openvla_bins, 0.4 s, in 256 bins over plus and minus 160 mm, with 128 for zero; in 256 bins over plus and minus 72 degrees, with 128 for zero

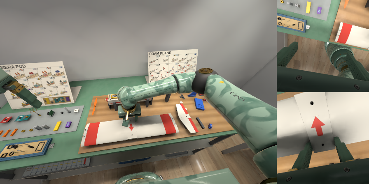R -44 161 535, 0 69 72, -99 10 -10, 51. L -379 44 283, 0 69 72, 99 -10 10, 110. Base. Head -8 46. Camera 564, 0 -69 -72

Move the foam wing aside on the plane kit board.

130 123 124 128 128 128 114 128 128 128 128 128 128 255 128 128 128 128 128
